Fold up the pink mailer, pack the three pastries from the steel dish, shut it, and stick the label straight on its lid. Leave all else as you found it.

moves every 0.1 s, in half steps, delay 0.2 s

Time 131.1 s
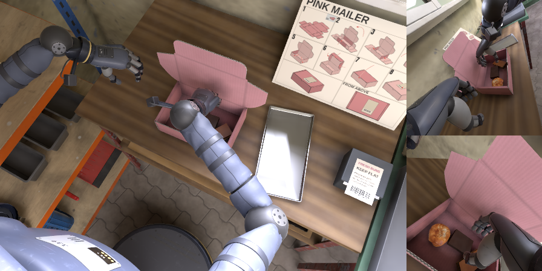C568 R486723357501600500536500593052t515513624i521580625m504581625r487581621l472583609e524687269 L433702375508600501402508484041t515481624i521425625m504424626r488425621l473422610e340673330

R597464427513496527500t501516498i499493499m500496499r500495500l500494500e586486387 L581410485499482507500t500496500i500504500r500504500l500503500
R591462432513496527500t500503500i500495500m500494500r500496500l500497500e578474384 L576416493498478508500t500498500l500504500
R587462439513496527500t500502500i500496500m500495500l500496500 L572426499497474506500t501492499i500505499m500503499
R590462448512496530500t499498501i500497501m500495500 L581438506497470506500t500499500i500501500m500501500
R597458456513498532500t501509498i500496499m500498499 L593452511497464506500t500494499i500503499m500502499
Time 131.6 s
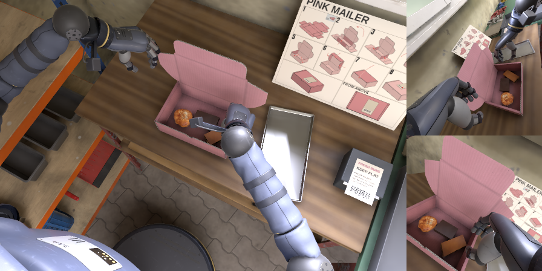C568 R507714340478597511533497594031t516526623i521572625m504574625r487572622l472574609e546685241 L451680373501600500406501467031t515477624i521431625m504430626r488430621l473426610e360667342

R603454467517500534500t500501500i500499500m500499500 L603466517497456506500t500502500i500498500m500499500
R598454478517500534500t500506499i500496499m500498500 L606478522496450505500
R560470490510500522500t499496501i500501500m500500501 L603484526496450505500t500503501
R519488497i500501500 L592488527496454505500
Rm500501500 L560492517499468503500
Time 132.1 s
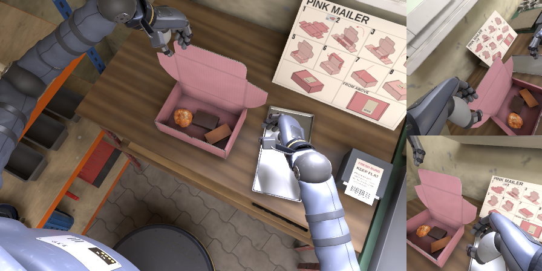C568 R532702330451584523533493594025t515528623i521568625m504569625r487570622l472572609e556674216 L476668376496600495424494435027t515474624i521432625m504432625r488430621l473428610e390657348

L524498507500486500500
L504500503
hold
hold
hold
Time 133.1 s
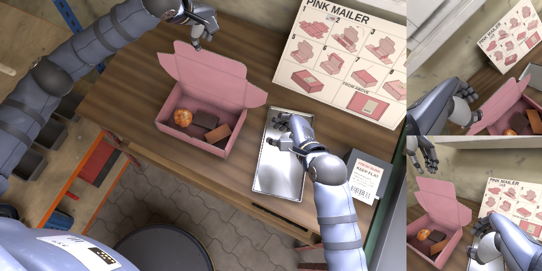C568 R534700329448582524533493594028t515525624i521568625m504569625r487570622l472572609e557674215 L490669379496600492442491419023t515472625i521433625m504434625r488432622l473431610e406652346

L499528498i500504500m500505500r500505500l500506500
L497518499t500495500i500507500m500505500r500506500l500506500
Lt500495500i500506500m500505500r500506500l500506500
Lt500495500i500506500m500505500r500506500l500506500
L499500498502500499500t500495500i500507500m500505500r500506500l500505499
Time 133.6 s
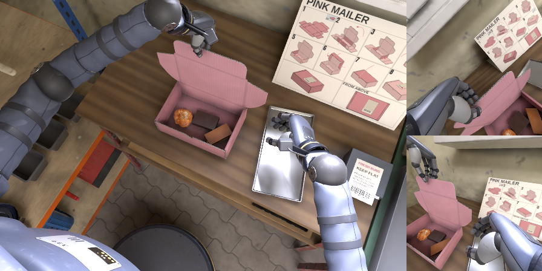C568 R534700329448582524533493594028t515525624i521568625m504569625r487570622l472572609e557674215 L490676379496600492442491419010t515465625i521439626m504442625r488440622l472440610e405657346

L495500487517500493500t500495500i500507500m500505500e472514504
R500500500 L487502473532500487500t500495498i500503498m500501499r500505500l500503500e448526506
L483508464542500481500t501487494i499506496m501502498l500502500
L480514463550500475500t502479491i499509495m501503497
L481520460555500472500t502479491i499512495m501505497r500504498
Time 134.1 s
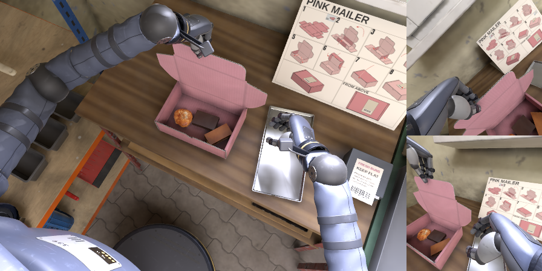C568 R534700329448582524533493594028t515525624i521568625m504569625r487570622l472572609e557674215 L489676377501600504442504419000t515461625i521445627m504448626r488449622l472447609e399659346

L481528460558500473500
L483538464558500473500t502482492r501506497
L485548469558500473500m500507497e449566466
L488558474558500473500t502482492m500506497r501505498e457566462
L490568482558500473500e467566456
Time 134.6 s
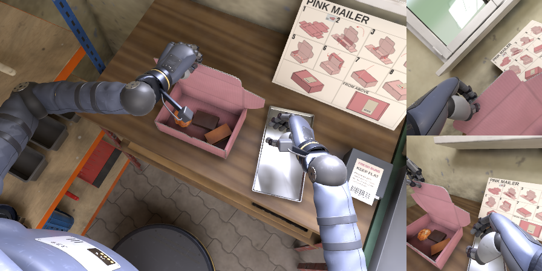C568 R534700329448582524533493594028t515525624i521568625m504569625r487570622l472572609e557674215 L484679368525581553450558435000t516457623i521444626m505446625r486448623l473449609e383675342

L495576491556500474500e480562456
L499574498556500474500e497552461
L500564500558500473500e515540469
L498554496553502476500
L489540476533502486500t501481492m500506498r501503498
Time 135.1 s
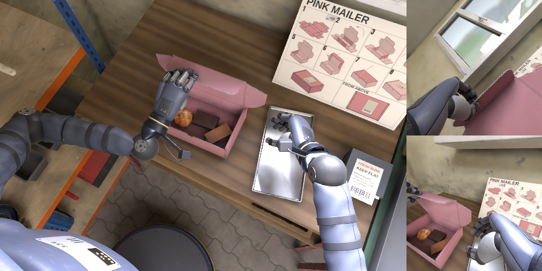C568 R534700329448582524533493594028t515525624i521568625m504569625r487570622l472572609e557674215 L482690364540532586471593479000t516456623i521442626m504445625r486448623l473449609e376690332

L479530452
L471528434
L466532425
L465542423e482524471
L470548432e487522473
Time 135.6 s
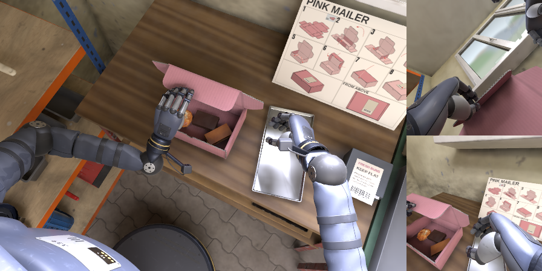C568 R534700329448582524533493594028t515525624i521568625m504569625r487570622l472572609e557674215 L479697357543503590482598505000t516457624i520443626m504445625r487449622l473449609e376697326

L482534459t502479490i500513495r501501500
hold
L500504500
hold
L502500504t501484493i499510496m500504498
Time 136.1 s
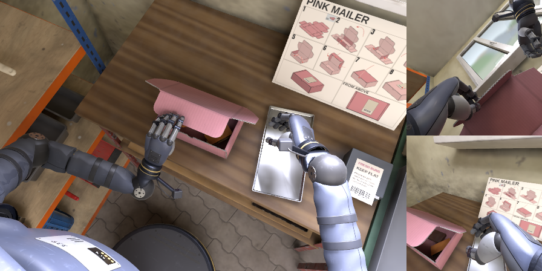C568 R534700329448582524533493594028t515525624i521568625m504569625r487570622l472572609e557674215 L471706341543504590482598505000t516457624i521443626m504445625r487449622l473449609e373701321

L506484511493500504500t500495498i500503499m500501499r500501500
L510466522485500506500t500501500i500499500m500499500r500499500l500499500
L515450531471498514500t500502500i500498500m500498500r500497500l500497500
L516442533460498519500t500503500i500497500m500497500r500496500l500496500
L512442526458500519500t500504500i500496500m500496500r500495500l500495500e495472528
L507446517459500518500t499513500i500489499m500489500r500485499l499487500e502472529
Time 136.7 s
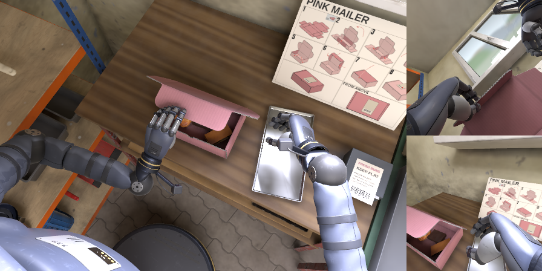C568 R534700329448582524533493594028t515525624i521568625m504569625r487570622l472572609e557674215 L473700345542517589477597493002t516459624i521441626m504444625r488447623l473448609e371699323

L500450500466500517500t499513500m500489500r500486500l500488500e507480521
L493454488470502516500m500492500r500490499e510482518
L486456499465506524500t500505500i500499500l500493500e500466530
L480456518457512530500l500495500e491444542
L473464531454516528500r500499500e471434543
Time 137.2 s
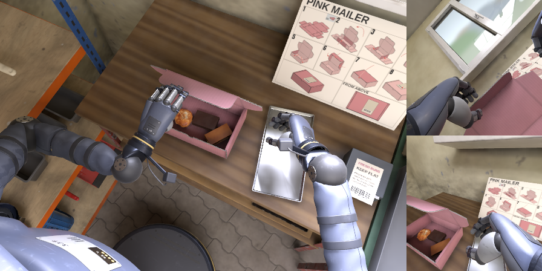C568 R534700329448582524533493594028t515525624i521568625m504569625r487570622l472572609e557674215 L474687348536553577461583461027t515473624i521430625m504432625r488432622l472434609e371692329

R497500504 L466474537450518521500i500501500e453430535
R496492518508500502500 L456484545447520506500e423432517
R491486534517500507500 L447492549445518496500
R488484541520498507500 L439500556442518491500
R489482542520498507500 L437506560441516484500
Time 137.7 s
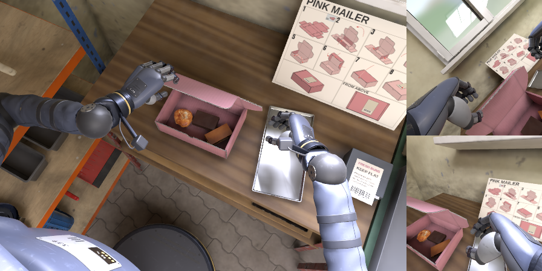C568 R534699331448581526533491594028t515525624i521568625m504569625r487570622l472572609e556674216 L466679355531586541439551439029t515475624i521431625m504431625r488430622l472429609e361676339

R490482544520500507500 L441510562446512480500
R493484541520500507500 L446518564450508480500
R495490523 L455532568459502475500
R499498507505500502500 L464546568468494470500
L472558565476486470500
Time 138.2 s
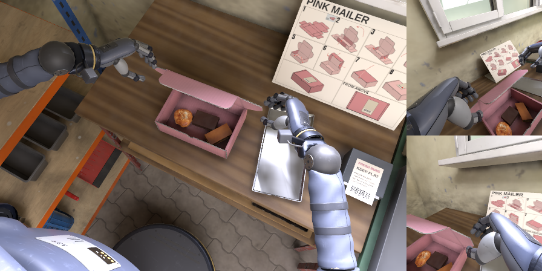C568 R531695342443572539533477592028t515525624i521568625m504569625r487570622l472572609e553680223 L452681367544590495435528429029t515475624i521431625m504431625r488430622l472429609e338663333

L479560562482482471500
L489542538489486481500
L495520516
hold
L500502500500498500500
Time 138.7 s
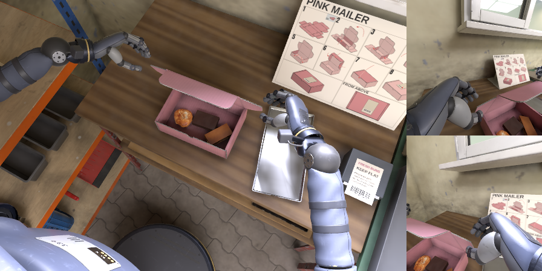C568 R531694344442570541533474591028t515525624i521568625m504569625r487570622l472572609e552681223 L445693385568571480449525417029t515475624i521431625m504431625r488430622l472429609e335669328

hold
hold
R493510513t500503500i500498500m500496500r500496500l500496500 L515512499t500497500i500504500m500505500r500504500l500504500
R487522523t500504500i500497500m500495500r500495500l500495500 L531524499502500499500r500505500l500505500
R480530527t500504500m500495500r500495500l500495500 L538530499t500497500i500505500m500505500r500505500l500505500
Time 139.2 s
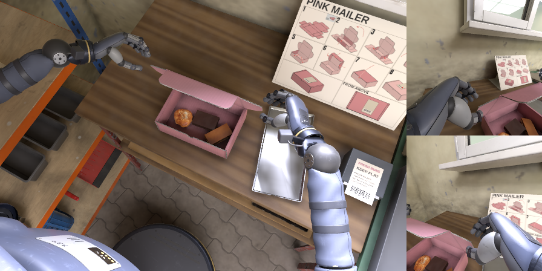C568 R531694344442570541533474591028t515525624i521568625m504569625r487570622l472572609e552681223 L445694385569570481451525417029t515475624i521431625m504431625r488430622l472429609e335670328

R478534526t500504500i500497500m500495500r500495500l500494500 L536532499t499497500i500505500m500505500r500505500l500505500
R475532525t500503500i500497500m500495500r500495500l500494500 L535532497i500505500m500505500r500505500l500505500
R476530522t500503500i500497500m500495500r500495500l500494500 L531528494t500497501i500505500m500506500r500505500l500505500
R483518514t500503500i500497500m500495500r500495500l500494500 L520516496t500497501i500505500m500506500r500505500l500505500
Rt500504500i500497500m500495500r500495500l500494500 Lt500496500i500505500m500506500r500505500l500505500
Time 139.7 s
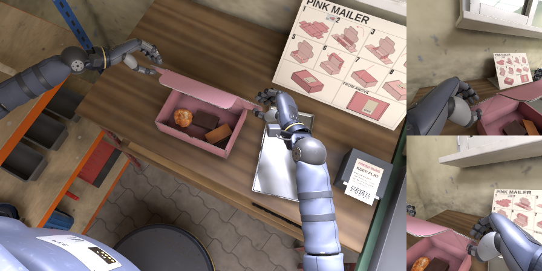C568 R526702351441570541533474591017t515531624i521564625m504562625r487562622l472563610e548686229 L454702385569570481451526417017t515470624i521438625m504439626r488438622l472436609e342676330

Ri500497501m500495500r500495500l500494500 L500500500t500494500i500505500m500506500r500505500l500505500
R501500497500502500500t500504500i500496500m500495499r500495500l501495500 L499500498500496500500t500494500i500505500m500505500r500505500l500505500
R497502495501514502500t500504500i500495500m500495500r500495500 L497504495499484498500t500495500i500505500r500505500l500505500
R495504491502528504500t500504500i500494500 L498504488498474496500t500494500
R491502487503534505500t500499500i500495500m500501500 L498502483497468495500t500493498i499503499m500503499r500506500l500505500e505564454
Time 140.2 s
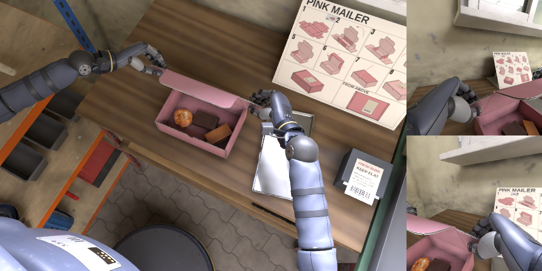C568 R524704352442570542534474591006t515536624i521560626m504554625r487554622l472554610e547687231 L457704384569570482452526416002t515464625i521446626m504447626r487446622l472444609e344677330

R486504487504540507500i500494500r500499499 L501504481498458492500t501487495i499505497m501505497r500502499e530608426
R484506488505548509500t501507498i500498499m500497499r500498499l500497500 L501506481497450490500t503482492i499507496m501507496r501505498e556626406
R483508486506556511500t502514496i500496498m500495499r501497499 L498508480495442491500r501506497
R479508486506564511500t502520493i499494496m500493497l500498499 L501508477494436489500t503482493i499507498m500507497r501506498
R475510488504568511500r501496498l501498499e331578520 L504508475494432489500
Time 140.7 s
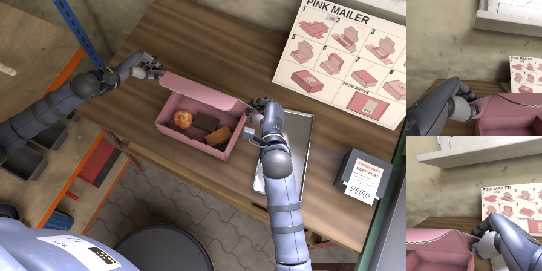C568 R522705350453566559559474576003t515535625i521552626m504553625r487553622l473553610e535701225 L456705382575566501479526406000t514463625i521449625m504448626r487448623l472450609e348697315

R474510489504566511500t502517494m501493497r501495498e364546527 L507510476494434489500e620562402
R472508495503556510500m501493497e410522527 L513510477495444491500i500507497r502507497e591532441
R472506499502544508500e442508527 L518508479496456493500e564514472
R477506504503528505500i500493497m500492496e464504522 L516506484497472495500e542506489
R486504503 L511504492497488499500
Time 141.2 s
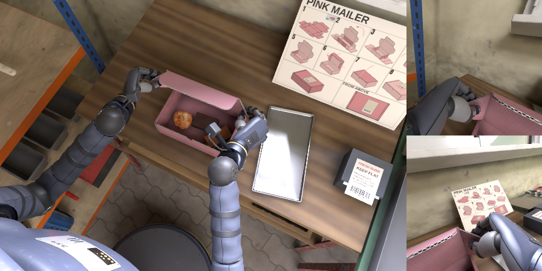C568 R518706347491559580594479526000t515539624i520552624m504552626r488553622l472550609e500718229 L456706376567560544540521411000t515462624i520449625m504449626r487448623l472451609e375717290

Lt501483494i499509496r500503498
hold
R495502503498500501500
hold
Rt501514495i500491497r500498499
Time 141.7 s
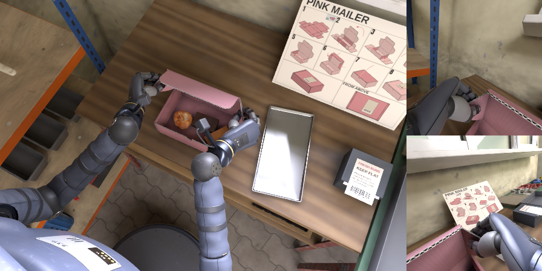C568 R516707347501558582597480513000t515540624i520553625m503552626r488551622l473550609e496718231 L458706375561559552552519417000t515461624i521448625m504449626r487450622l472451609e380718288

R492504502498494501500t500507497i500495498m501496498r500499499 L504504495498506501500t501491497i500505498m501503498r500502499
R486504496497486499500t500501500i499500500m500499500r501500500e529496486 L504506486499512503500t500500499i500501500m500501500r501500500
R483506493496474497500t500499500i499501500m500502500r500502500l500502500e557492471 L502508483500526504500t500502500i500499500m500499500r500498500l500498500
R485506493495458496500t500497500i500502500m500503500r500503500l500503500e582482462 L505508484501544506500t500503500i500498500m500497500r500496500l500497500
R484508495493446492500t500496500i500502499m500503499r500505500l500505500e600472459 L506508485502554508500t500504500i500498499m500496499r500495500l500495500
